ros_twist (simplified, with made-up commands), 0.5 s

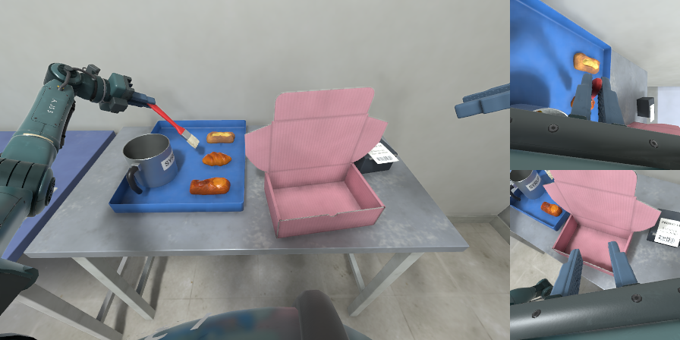R 494 -229 375, 43 63 -65, 82 -57 -1, 34. L 667 489 218, 72 -42 -55, 6 -75 66, 10. Base. Camera 110 19 530, 72 17 -68, 23 -97 0

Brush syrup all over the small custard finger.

right_twist: {linear: {x: 0.000, y: 0.000, z: 0.000}, angular: {x: 0.00, y: 0.00, z: 0.00}}
right_gripper: {position: 0.034}
left_twist: {linear: {x: -0.091, y: 0.039, z: 0.176}, angular: {x: 0.24, y: 0.02, z: -0.03}}
left_gripper: {position: 0.000}
cmd_vel: {linear: {x: 0.000, y: 0.000}, angular: {z: 0.000}}
